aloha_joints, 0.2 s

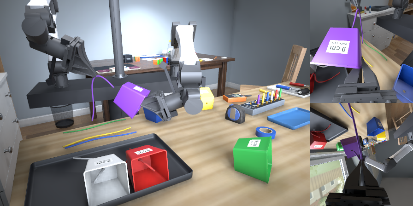R joints 3 12 108 32 29 -37, 423 -147 224, 19 89 -42, -88 34 32, 1. L joints 17 65 64 53 20 87, 471 -6 125, -28 -90 -34, -95 30 -1, 1. Camera 1145 -143 364, -90 26 -34, 29 96 -3
[0.292, 1.127, 1.124, 0.925, 0.352, 1.527, 0.01, 0.046, 0.201, 1.892, 0.551, 0.505, -0.653, 0.02]

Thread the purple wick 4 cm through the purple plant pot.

[0.292, 1.127, 1.124, 0.925, 0.352, 1.527, 0.00, 0.042, 0.195, 1.893, 0.549, 0.499, -0.641, 0.00]
